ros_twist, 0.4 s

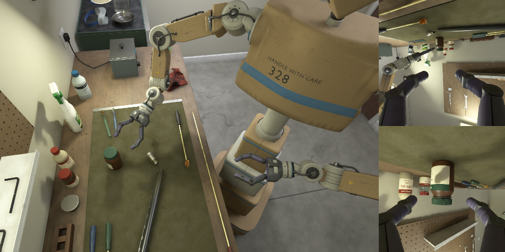R 458 -502 98, 91 -2 -41, 2 100 0, 85, tips 0 -51 146, 0 51 147. L 337 -32 187, 41 -87 -26, 91 42 0, 46, tips 0 31 146, 0 -31 147. Camera 744 -20 918, -51 -29 -81, -55 83 5

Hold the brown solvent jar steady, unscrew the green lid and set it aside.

right_twist: {linear: {x: 0.055, y: -0.002, z: -0.026}, angular: {x: 0.00, y: 0.00, z: 0.00}}
right_gripper: {position: 0.086}
right_thumb: {thumb_x: 0.000, thumb_y: 0.000, thumb_z: 0.000}
right_index: {index_x: 0.000, index_y: 0.000, index_z: 0.000}
left_twist: {linear: {x: 0.000, y: 0.000, z: 0.000}, angular: {x: 0.00, y: 0.00, z: 0.00}}
left_gripper: {position: 0.046}
left_thumb: {thumb_x: 0.000, thumb_y: 0.000, thumb_z: 0.000}
left_index: {index_x: 0.000, index_y: 0.000, index_z: 0.000}
